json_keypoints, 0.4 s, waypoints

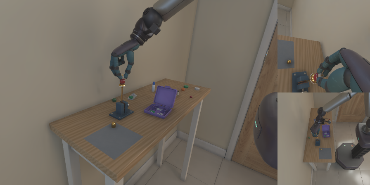R 591 67 170, 0 0 -100, 57 82 0, 6, tips 16 35 124, 24 56 126, 7 57 125, -10 43 56, -22 41 51. Base. Camera 189 494 322, 56 -75 -35, -79 -61 5
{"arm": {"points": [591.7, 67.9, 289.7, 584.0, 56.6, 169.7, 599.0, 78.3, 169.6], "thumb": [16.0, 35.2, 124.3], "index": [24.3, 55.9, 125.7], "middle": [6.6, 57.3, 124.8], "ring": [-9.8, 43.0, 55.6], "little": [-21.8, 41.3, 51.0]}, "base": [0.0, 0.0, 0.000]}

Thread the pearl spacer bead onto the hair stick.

{"arm": {"points": [591.2, 68.5, 294.7, 578.9, 50.7, 174.8, 602.9, 85.4, 174.6], "thumb": [15.9, 24.9, 124.5], "index": [25.6, 67.7, 126.0], "middle": [6.6, 68.0, 125.1], "ring": [-9.8, 42.0, 57.6], "little": [-21.8, 40.3, 52.0]}, "base": [0.1, 0.0, 0.000]}
